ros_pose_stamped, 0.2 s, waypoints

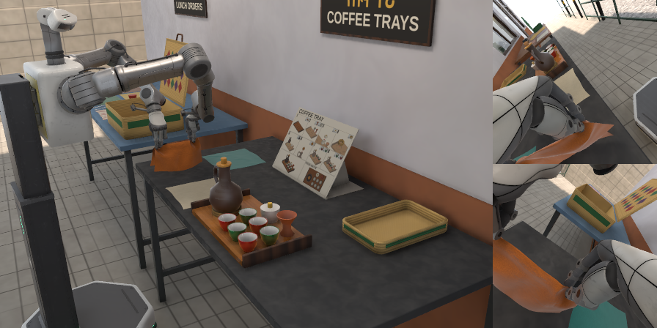R 604 49 144, 1 2 -100, 12 99 2, 0, tips 17 42 134, 26 56 136, 7 57 135, -11 46 61. L 438 65 145, 0 0 -100, 12 99 0, 0, tips 18 -46 135, 25 -58 135, 7 -50 134, -11 -47 60. Base. Camera -314 -1899 828, 49 80 -36, 84 -54 -4
right_pose: {position: {x: 0.6036, y: 0.0485, z: 0.1443}, orientation: {x: 0.059, y: 0.998, z: 0.010, w: 0.006}}
right_gripper: {position: 0.0000}
right_thumb: {thumb_x: 0.0172, thumb_y: 0.0421, thumb_z: 0.1338}
right_index: {index_x: 0.0261, index_y: 0.0564, index_z: 0.1356}
right_middle: {middle_x: 0.0071, middle_y: 0.0570, middle_z: 0.1346}
right_ring: {ring_x: -0.0109, ring_y: 0.0463, ring_z: 0.0605}
left_pose: {position: {x: 0.4378, y: 0.0649, z: 0.1447}, orientation: {x: 0.062, y: 0.998, z: 0.000, w: 0.000}}
left_gripper: {position: 0.0000}
left_thumb: {thumb_x: 0.0177, thumb_y: -0.0462, thumb_z: 0.1349}
left_index: {index_x: 0.0254, index_y: -0.0585, index_z: 0.1351}
left_middle: {middle_x: 0.0070, middle_y: -0.0496, middle_z: 0.1343}
left_ring: {ring_x: -0.0107, ring_y: -0.0471, ring_z: 0.0600}
base: {forward: 0.0000, left: 0.0000, turn_left: 0.000}

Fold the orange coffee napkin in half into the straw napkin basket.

right_pose: {position: {x: 0.6039, y: 0.0487, z: 0.1440}, orientation: {x: 0.059, y: 0.998, z: 0.010, w: 0.006}}
right_thumb: {thumb_x: 0.0182, thumb_y: 0.0581, thumb_z: 0.1278}
right_index: {index_x: 0.0238, index_y: 0.0484, index_z: 0.1316}
right_middle: {middle_x: 0.0059, middle_y: 0.0505, middle_z: 0.1313}
right_ring: {ring_x: -0.0109, ring_y: 0.0459, ring_z: 0.0611}
left_pose: {position: {x: 0.4378, y: 0.0649, z: 0.1444}, orientation: {x: 0.062, y: 0.998, z: -0.001, w: 0.000}}
left_thumb: {thumb_x: 0.0201, thumb_y: -0.0658, thumb_z: 0.1269}
left_index: {index_x: 0.0234, index_y: -0.0499, index_z: 0.1320}
left_middle: {middle_x: 0.0057, middle_y: -0.0427, middle_z: 0.1303}
left_ring: {ring_x: -0.0107, ring_y: -0.0472, ring_z: 0.0600}
